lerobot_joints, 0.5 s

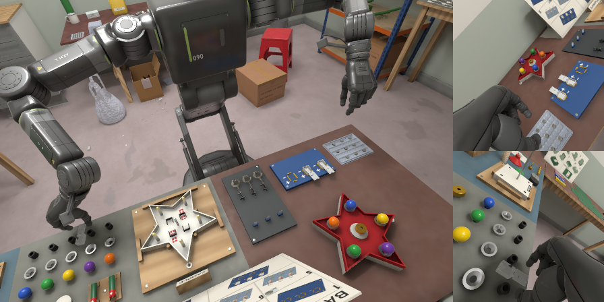R joints 65 78 -85 101 50 -92 129, 365 -545 813, 0 0 -100, -17 -99 0, 24, tips 15 20 125, 15 74 125, 6 43 74, -10 40 66, -22 39 60. L joints 113 88 -113 126 76 -53 22, 398 329 953, 0 0 -100, -94 35 0, 17, tips 15 -24 124, 15 -70 126, 6 -43 74, -10 -40 66, -21 -39 60. Torso joints 280. Base. Camera 817 -205 1420, -65 20 -74, 37 93 -8
{"right_j1.pos": 64.6, "right_j2.pos": 77.8, "right_j3.pos": -84.7, "right_j4.pos": 100.6, "right_j5.pos": 49.8, "right_j6.pos": -91.9, "right_j7.pos": 129.2, "right_grip.pos": 25, "right_thumb_x.pos": 14.8, "right_thumb_y.pos": 20.0, "right_thumb_z.pos": 124.8, "right_index_x.pos": 15.2, "right_index_y.pos": 73.8, "right_index_z.pos": 125.2, "right_middle_x.pos": 6.1, "right_middle_y.pos": 43.4, "right_middle_z.pos": 74.1, "right_ring_x.pos": -9.8, "right_ring_y.pos": 40.0, "right_ring_z.pos": 66.0, "right_little_x.pos": -21.5, "right_little_y.pos": 39.2, "right_little_z.pos": 59.5, "left_j1.pos": 113.5, "left_j2.pos": 88.1, "left_j3.pos": -113.2, "left_j4.pos": 126.2, "left_j5.pos": 75.8, "left_j6.pos": -52.6, "left_j7.pos": 22.4, "left_grip.pos": 18, "left_thumb_x.pos": 15.0, "left_thumb_y.pos": -24.5, "left_thumb_z.pos": 124.2, "left_index_x.pos": 15.1, "left_index_y.pos": -69.8, "left_index_z.pos": 125.5, "left_middle_x.pos": 5.8, "left_middle_y.pos": -43.1, "left_middle_z.pos": 74.0, "left_ring_x.pos": -9.7, "left_ring_y.pos": -40.4, "left_ring_z.pos": 65.6, "left_little_x.pos": -21.1, "left_little_y.pos": -39.1, "left_little_z.pos": 59.6, "t1.pos": 280.2, "forward.pos": 0.0, "left.pos": 0.0, "turn_left.pos": 0.0}

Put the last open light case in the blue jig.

{"right_j1.pos": 63.4, "right_j2.pos": 77.0, "right_j3.pos": -85.1, "right_j4.pos": 99.6, "right_j5.pos": 49.1, "right_j6.pos": -90.5, "right_j7.pos": 130.0, "right_grip.pos": 24, "right_thumb_x.pos": 15.0, "right_thumb_y.pos": 19.7, "right_thumb_z.pos": 124.8, "right_index_x.pos": 15.0, "right_index_y.pos": 73.8, "right_index_z.pos": 125.6, "right_middle_x.pos": 6.0, "right_middle_y.pos": 43.4, "right_middle_z.pos": 74.1, "right_ring_x.pos": -9.9, "right_ring_y.pos": 40.1, "right_ring_z.pos": 65.7, "right_little_x.pos": -21.0, "right_little_y.pos": 39.2, "right_little_z.pos": 58.9, "left_j1.pos": 113.5, "left_j2.pos": 88.1, "left_j3.pos": -113.1, "left_j4.pos": 126.2, "left_j5.pos": 75.8, "left_j6.pos": -52.6, "left_j7.pos": 22.4, "left_grip.pos": 18, "left_thumb_x.pos": 14.6, "left_thumb_y.pos": -23.7, "left_thumb_z.pos": 124.3, "left_index_x.pos": 14.9, "left_index_y.pos": -69.7, "left_index_z.pos": 125.5, "left_middle_x.pos": 6.2, "left_middle_y.pos": -43.2, "left_middle_z.pos": 73.8, "left_ring_x.pos": -9.7, "left_ring_y.pos": -40.3, "left_ring_z.pos": 65.6, "left_little_x.pos": -21.6, "left_little_y.pos": -39.2, "left_little_z.pos": 59.0, "t1.pos": 280.2, "forward.pos": 0.1, "left.pos": -0.1, "turn_left.pos": 0.0}
